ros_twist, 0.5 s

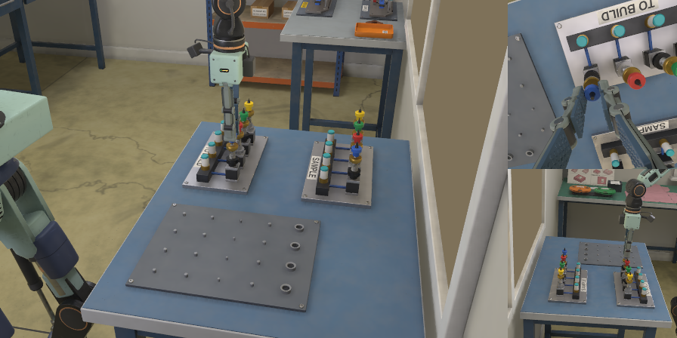R 475 273 125, 1 0 -100, -13 99 0, 20. Base. Camera 863 -750 673, -27 82 -51, 95 31 0

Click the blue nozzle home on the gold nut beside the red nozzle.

twist: {linear: {x: 0.001, y: -0.001, z: -0.020}, angular: {x: 0.00, y: 0.00, z: 0.00}}
gripper: {position: 0.000}
cmd_vel: {linear: {x: 0.000, y: 0.000}, angular: {z: 0.000}}
